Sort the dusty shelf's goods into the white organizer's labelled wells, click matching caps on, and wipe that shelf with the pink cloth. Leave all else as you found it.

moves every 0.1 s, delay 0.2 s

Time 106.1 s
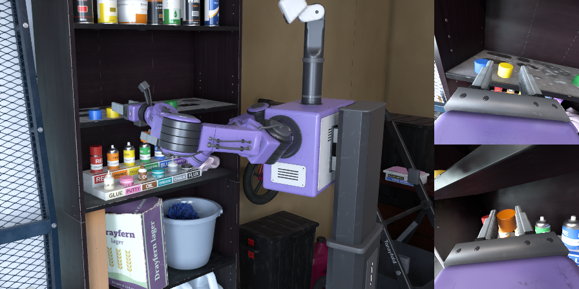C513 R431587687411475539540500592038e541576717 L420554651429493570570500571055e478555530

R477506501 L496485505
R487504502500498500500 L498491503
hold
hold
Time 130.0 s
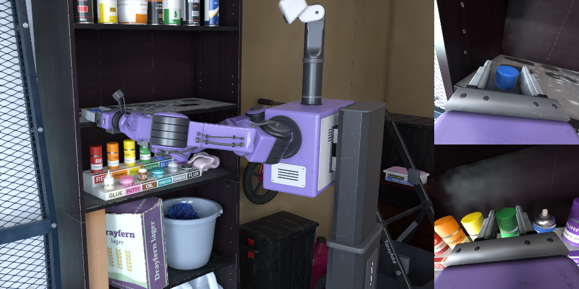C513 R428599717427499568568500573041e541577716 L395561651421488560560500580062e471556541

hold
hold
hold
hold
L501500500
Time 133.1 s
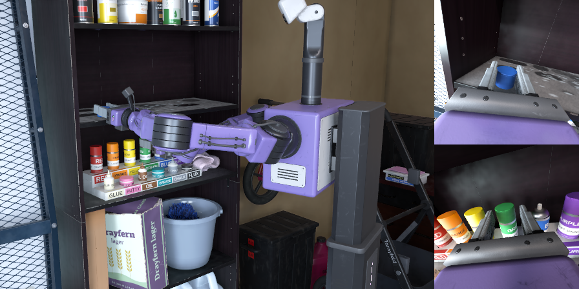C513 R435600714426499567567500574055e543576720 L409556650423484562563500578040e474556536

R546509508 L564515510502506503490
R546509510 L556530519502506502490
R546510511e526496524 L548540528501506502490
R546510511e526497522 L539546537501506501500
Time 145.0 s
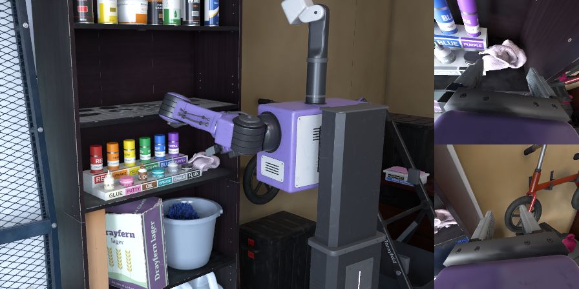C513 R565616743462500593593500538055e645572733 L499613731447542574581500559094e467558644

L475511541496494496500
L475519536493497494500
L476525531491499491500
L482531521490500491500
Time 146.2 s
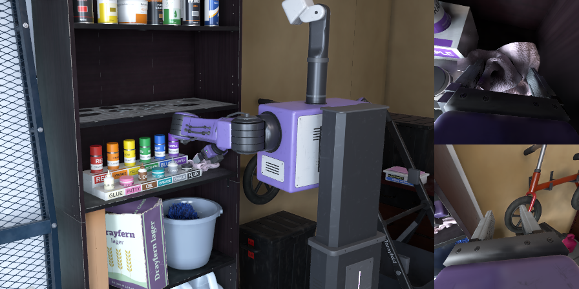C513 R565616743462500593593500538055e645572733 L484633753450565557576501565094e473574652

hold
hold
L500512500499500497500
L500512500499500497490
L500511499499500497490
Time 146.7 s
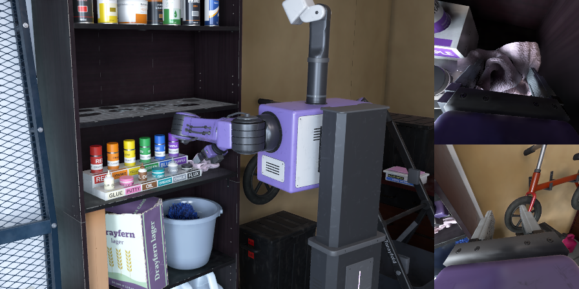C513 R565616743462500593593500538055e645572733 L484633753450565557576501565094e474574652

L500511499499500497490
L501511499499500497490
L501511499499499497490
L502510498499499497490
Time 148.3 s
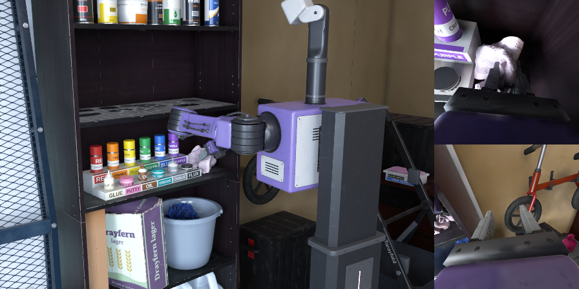C513 R565616743462500593593500538055e645572733 L487622750445554564576500565027e471567650

L508486490506500505490
L505491494504500503490
L503496496502499502490
L501498498500499501490
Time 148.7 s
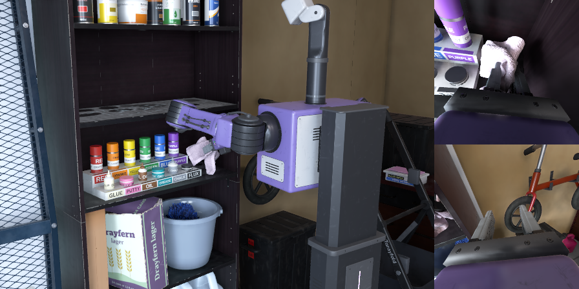C513 R565616743462500593593500538055e645572733 L491616746442545568576499565025e471562649

L501500499500499501500
hold
hold
L500500500500499500500
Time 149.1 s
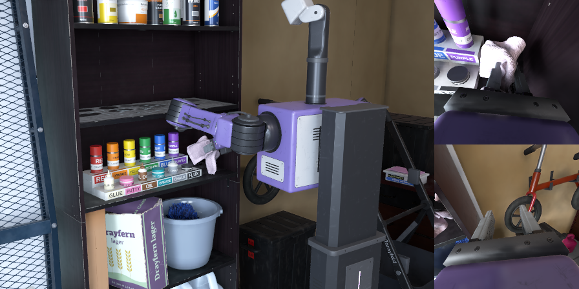C513 R565616743462500593593500538055e645572733 L491615746442544568576500565025e471562649

hold
L503495495
L507489488500500500500
L514478477500502500500
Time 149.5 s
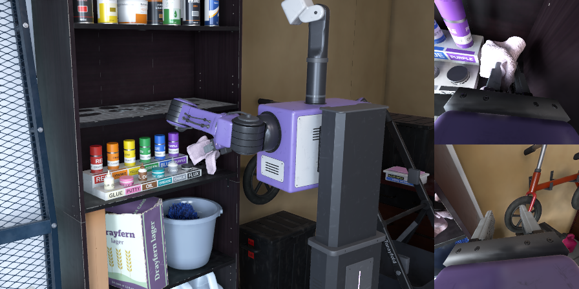C513 R565616743462500593593500538055e645572733 L491615745442544568576500565025e471562649

L520468467499503499500
L523459460498504499500
L524454458496505498500
L524453458495505497500
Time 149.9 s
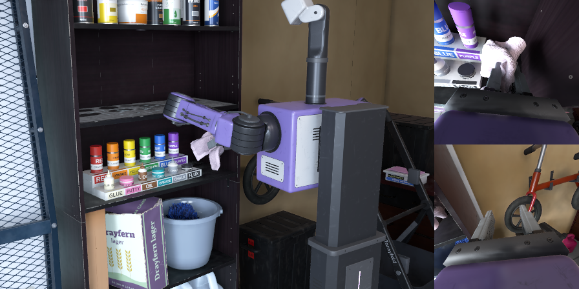C513 R565616744462500593593500538055e645572733 L497605735445545570578499562024e468554644

L524452459494506496500
L524452459494506496500
L524451459494506497500
L523449460495506497500
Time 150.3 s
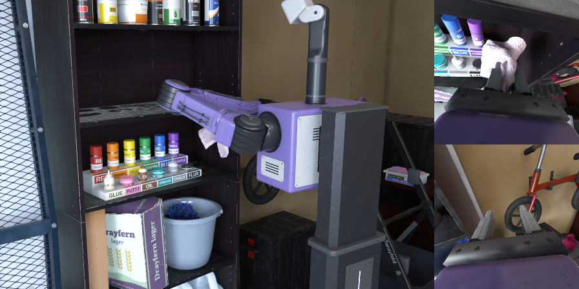C513 R565616744462500593593500538055e645572733 L505591723450551571582500558024e466546637

L521446462496506498500e496480474
L514441470497506499500
L505437479499506500500
L492438495501505501500
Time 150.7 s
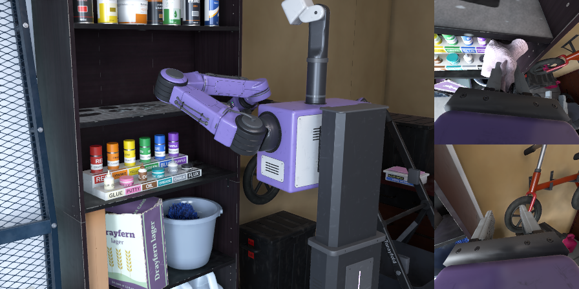C513 R565616743462500593593500538055e645572733 L512573709457556571585500552024e464537628

L480444508503505502500
L467457523504504502500
L458469534504503502500
L456488540
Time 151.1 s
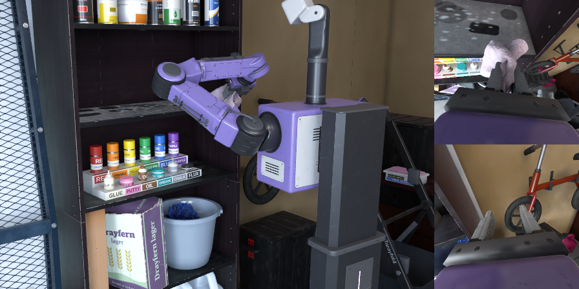C513 R565616743462500593593500538055e645572733 L508550708460554574588500547024e463533618

L461505540
L470523538499502499500
L478535536497502498500
L486539529497502498500
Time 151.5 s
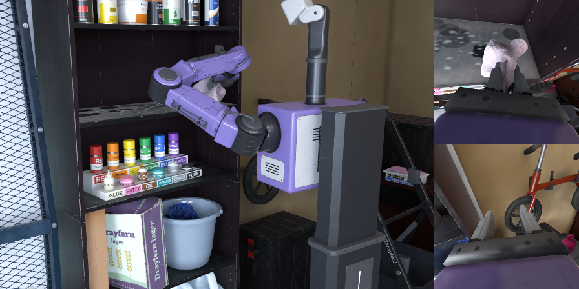C513 R565616743462500593593500538055e645572733 L495548720460552575588500547024e461536619

L493538518498501499500
L498529508
L500519502
L500513500
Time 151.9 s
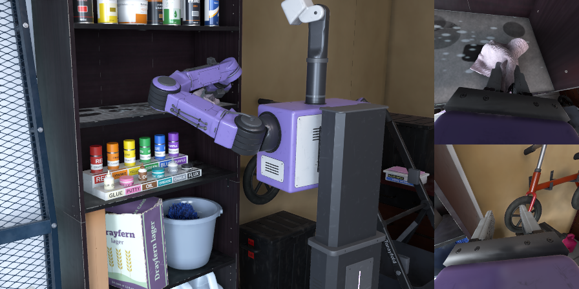C513 R565616744462500593593500538055e645572733 L490561730461555574589500547024e459543624

hold
hold
hold
hold
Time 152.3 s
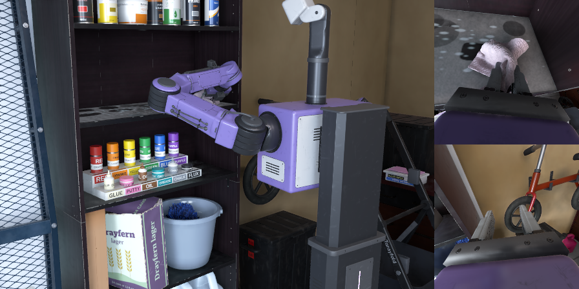C513 R565616743462500593593500538055e645572733 L490561730461554575589500546024e459544624

L490514492497500499500
L480517481497499499500
L465517468497496499500
L454515458497494499500
L446515453496491499500e484516450
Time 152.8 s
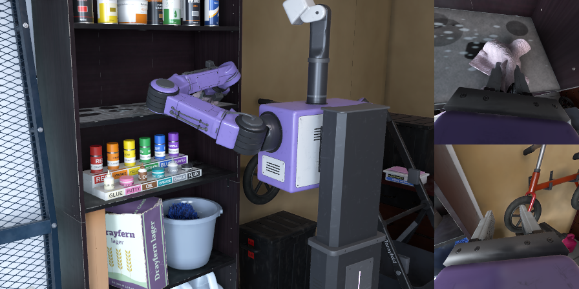C513 R566616744462500593593500538055e645572733 L487562727461553575588500547024e457545621

L443515452496491499500
L444515453496490499500
L443515454496490499500
L443515454497489498500
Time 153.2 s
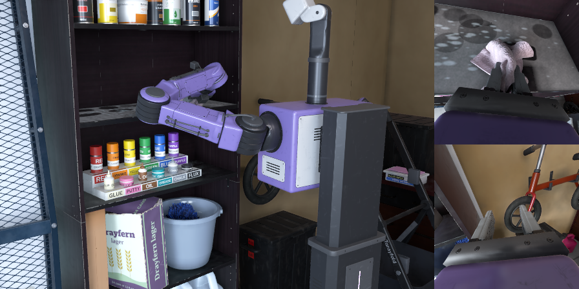C513 R566616743462500593593500538055e645572733 L471562711455553572584499554024e452549604

L441515454497487498500
L441515454497487498500
L441515454496488499500
L442515454497488499500
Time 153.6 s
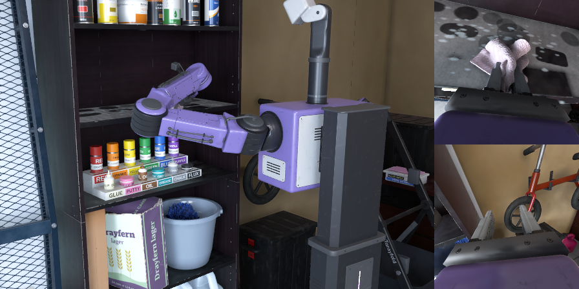C513 R566616743462500593593500538055e645572733 L451562693446553565577499564024e452557582

L442515453497488498500
L441515453497488498500
L441515453497489498500
L442514452497488498500
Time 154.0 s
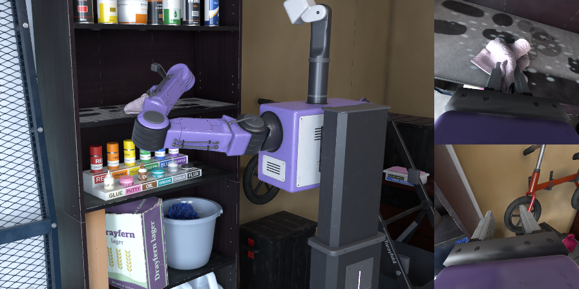C513 R566616743462500593593500538055e645572733 L433562678439554558569499573024e455564568

L444514450498487498500
L445514448498488498500
L446514447498489498500
L447514447498490498500e516512477
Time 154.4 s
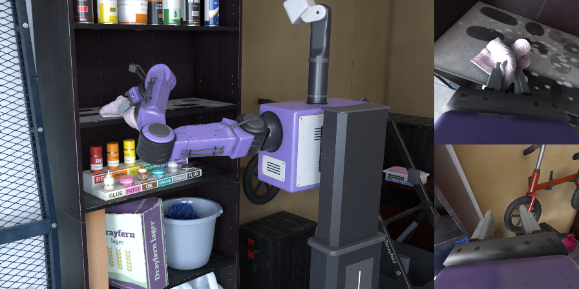C513 R566616744462500593593500538055e645572733 L416562661433554551560499580024e460570558

L448514449498492498500
L452514453498494499500
L457514460498495498500
L467514471
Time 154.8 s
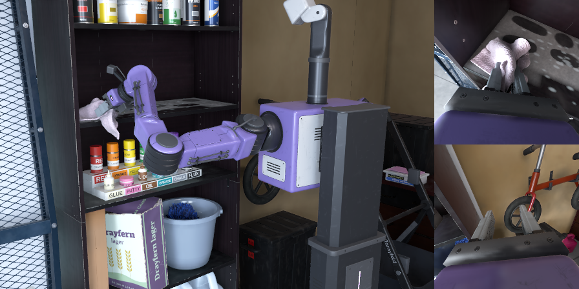C513 R566616744462500593593501538055e645572733 L400562644429554546554499584024e465574551

L475514485498497498500
L477514505
L477514520
L486514513
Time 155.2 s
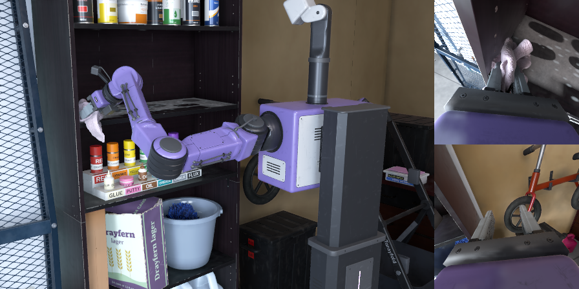C513 R566616743462500593593500538055e645572733 L394562638429554544552499585024e467576550

L501514497
L510513486
L509513487
L494513499498497497500
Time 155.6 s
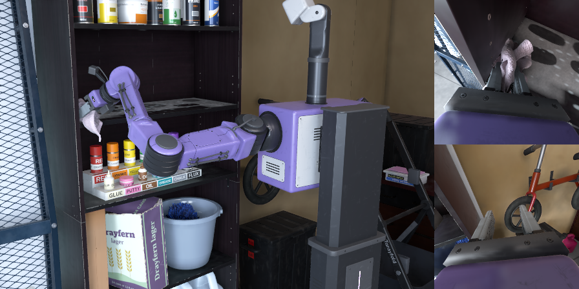C513 R565617744462500593593500538055e645572733 L392562639427553544552500586023e466575551

L477514515498495497500
L462513533498494497500
L454514547499494498500
L451514553
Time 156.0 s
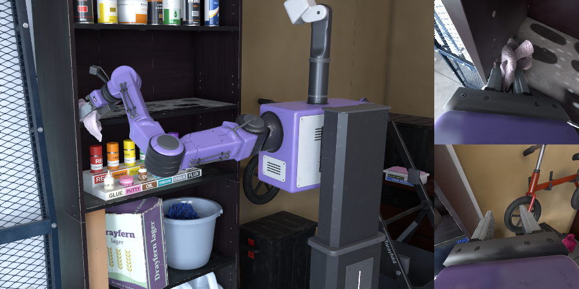C513 R566616743462500593593500538055e645572733 L389562641427555541549500587023e463572555

L451513554
L451513552
L450513552
L450513552
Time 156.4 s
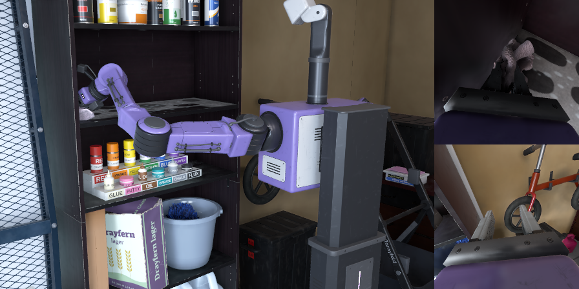C513 R566616743462500593593500538055e645572733 L374562659426555539546500589023e454563572

L451513552
L454513546
L459513539
L470513527
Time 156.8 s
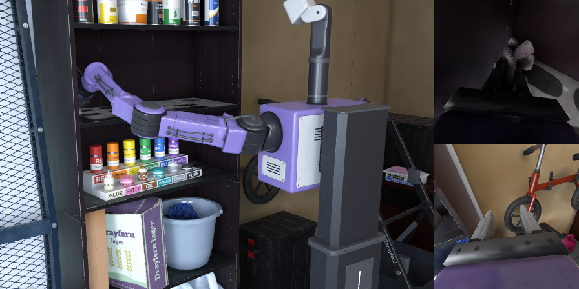C513 R566616743462500593593500538055e645572733 L361562674426556539547500588023e451557588

L480514517
L488514509
hold
L490514506
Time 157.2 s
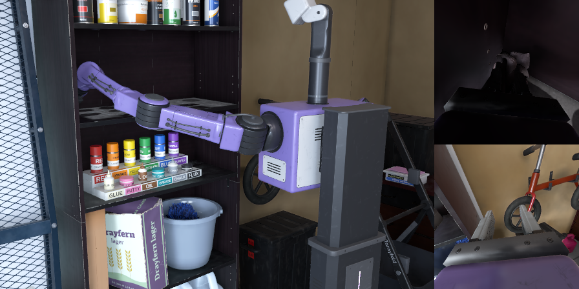C513 R566616743462500593593501538055e645572733 L354562682426555539546500589023e451554605

hold
hold
L506514513e499506496
L517514519
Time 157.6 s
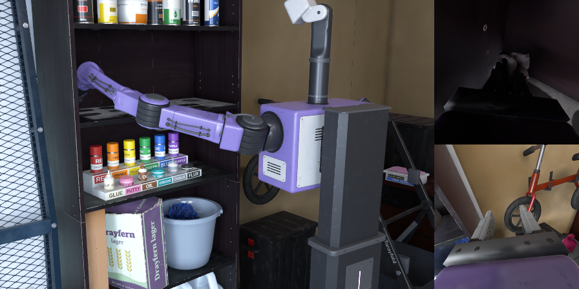C513 R566616743462500593593500538055e645572733 L353562682426555539546500589023e451554606

L510514513
L492513499
L482513491
L481514491
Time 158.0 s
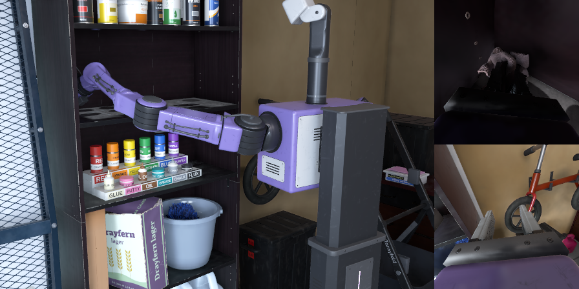C513 R565616743462500593593500538055e645572733 L357562685425554539546500589023e451555603

L493514503499500499500
R494500499 L509514515499501499500
L528514529499505499500
L544513542499509498500
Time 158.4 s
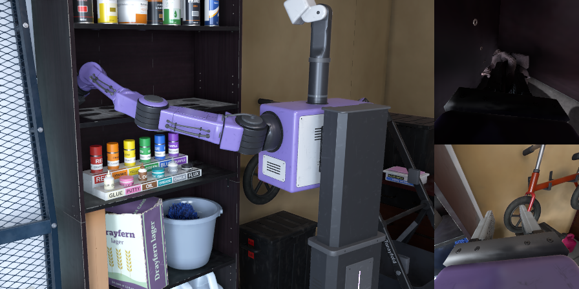C513 R566616743462500593593500538055e645572733 L355562684426555540547500588023e451555604

R499502504 L553513551498512498500
L554514553498512498500
R499502503 L552514553499513498500
L551514552499513498500
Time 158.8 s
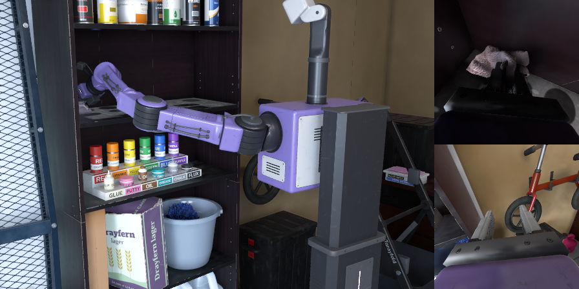C513 R565616743462500593593500538055e644572733 L370562695430554546555501583023e450555602

L551514552499513497500
R498501502 L551514551498511497500e503501518
L551514551498509498500e504501521
L551513550499508498500e504501525
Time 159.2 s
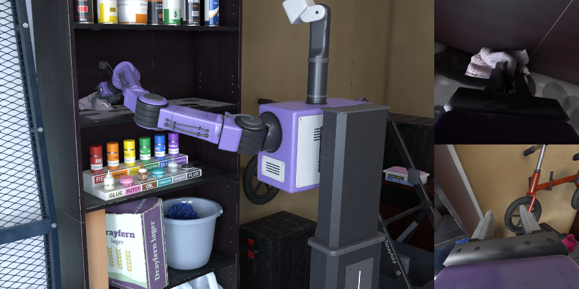C513 R566616743462500593593500538055e645572733 L388562711436554555566500575023e451554605

L551513551499508498500
L551513551499508498500
L552514551498508498500
L552513551498508498500
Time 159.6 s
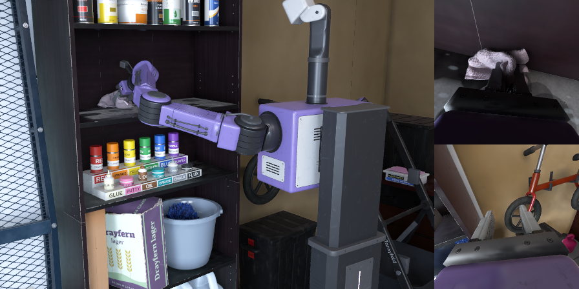C513 R565616743462500593593500538055e645572733 L407562729442554561572500569023e453552616

L552513551498508498500
L552513551499508499500
L552513551499508499500
L552513551499509499500
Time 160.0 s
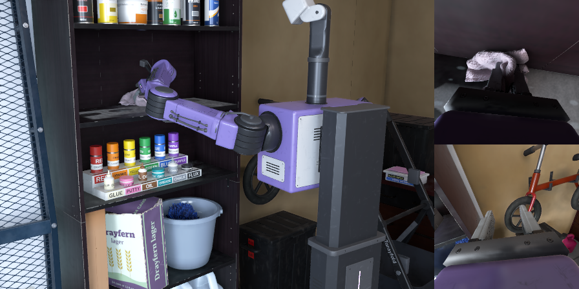C513 R565616743462500593593500538055e645572733 L425562744446555564577500564023e458550628

L552513551499510498500
L553513551499511499500
L553513551499512499490
L553513552499513499500
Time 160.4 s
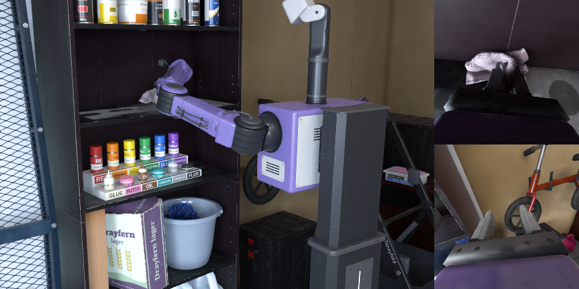C513 R565616743462500593593500538055e645572733 L440562757452554569582500557023e464549637

L553513553499514499500
L552513553500514500500
L547512550501512500500
L539512545503510501500
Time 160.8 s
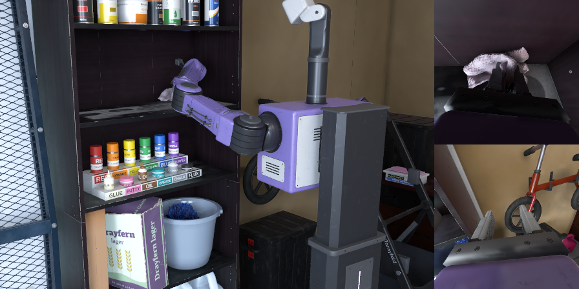C513 R565616742462500593593500538055e645572733 L460562775462554575589501545022e478550653

R498503504 L527512534
L517512521
L514512502
L515513488500503499500
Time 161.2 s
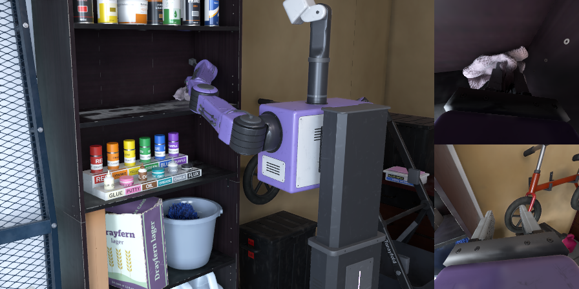C513 R566616742462499593593500538055e645572733 L471562784466551579592501539022e490552660

L506513495
L494512508
L487512518
L487512517
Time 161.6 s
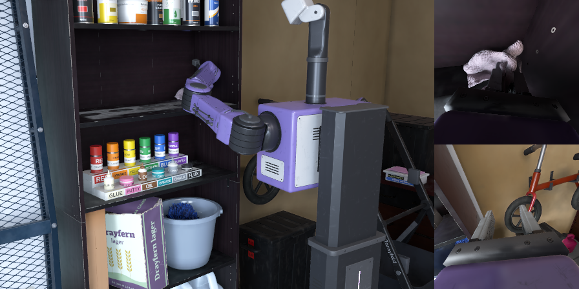C513 R565616743462500593593500538055e645572733 L474562783468550580593500537022e484551657

L500512504
L514512488
L528512472e461496471
L539512458498502499500e460493467
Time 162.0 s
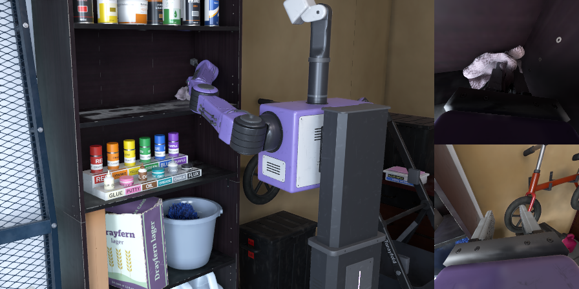C513 R565616743462500593593500538055e645572733 L473562784467550580593500537022e485551658

L545512450
L546513450
L545513452
L545513452
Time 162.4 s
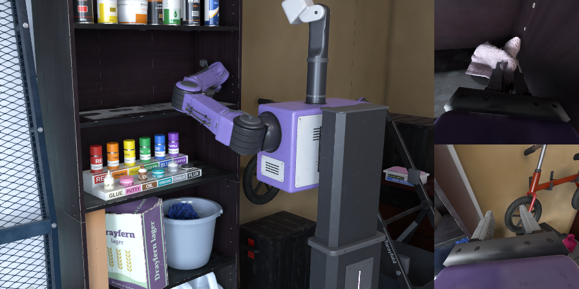C513 R565616743462500593593500538055e645572733 L486562768468549581593500537022e473547647

L545513451497500499500
L545513451497499498500
L542513457495498498500
L537513464494498498500
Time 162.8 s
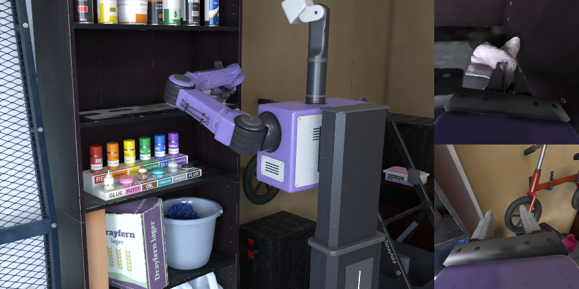C513 R565616743462500593593500538055e645572733 L499562753467549581593500537022e470542641

L527513476494499498500
L514513485495500498500
L490513492
L473513494
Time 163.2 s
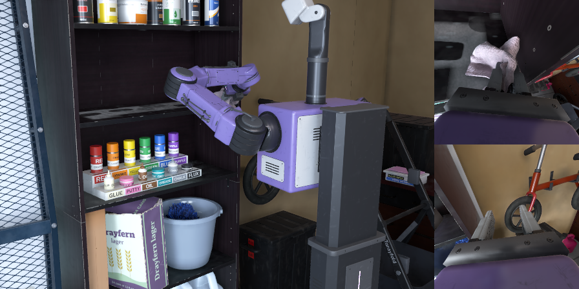C513 R565616743462500593593500538055e645572733 L511562741466552579592500540022e471536638

L481513498
L501513503
L516513507
L517512507
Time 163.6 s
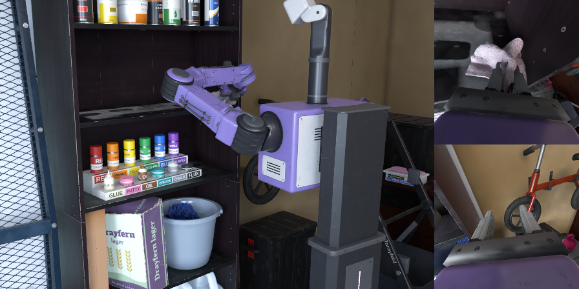C513 R565616743462500593593500538055e645572733 L507562739467553578592499539022e468537635

L503513502497501499500
L484513495496501498500
R500501502 L462513491
L443513488
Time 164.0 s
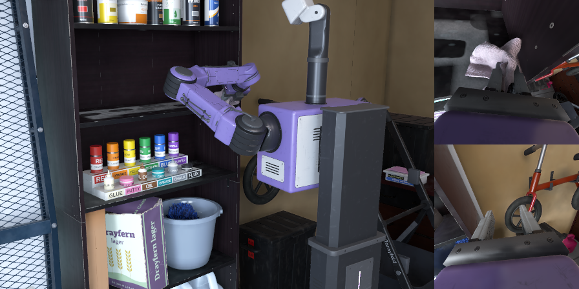C513 R566616743462500593593500538055e645572733 L509562740467553578592500539022e469537636

L433513489
L432513490
L442513493
L452513495
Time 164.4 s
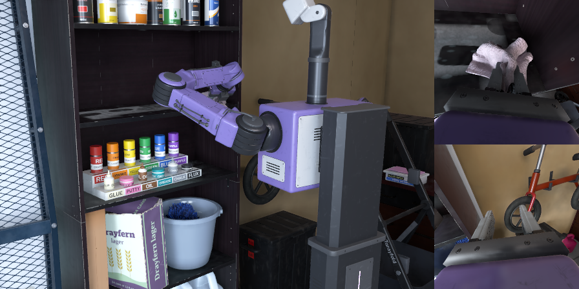C513 R566616743462500593593500538055e645572733 L490562735468554578592499539022e460542625

L465513497
L473513498
L483513500
hold
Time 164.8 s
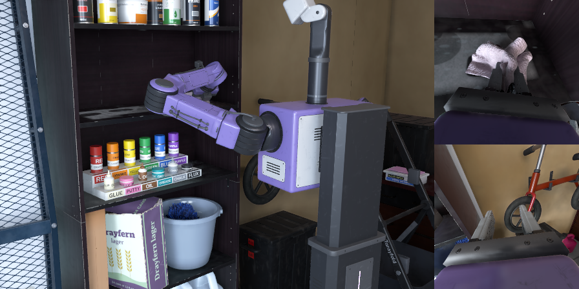C513 R566616743462500593593500538055e645572733 L479562734468554578592499539022e457544618

hold
hold
L484514491498497500500
L473514478498494500500
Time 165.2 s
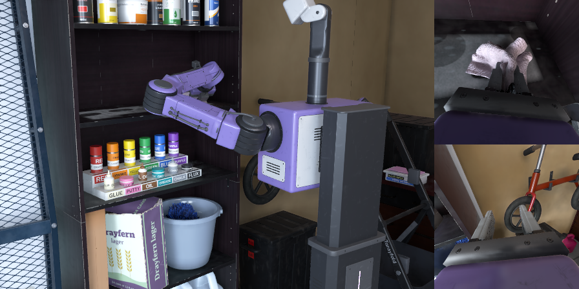C513 R566616743462500593593500538055e645572733 L477562733467554578592499539022e456545617

L460514462497490499500
L453514451497488499500
L447514447497486499500e490515453
L444514447497485499500
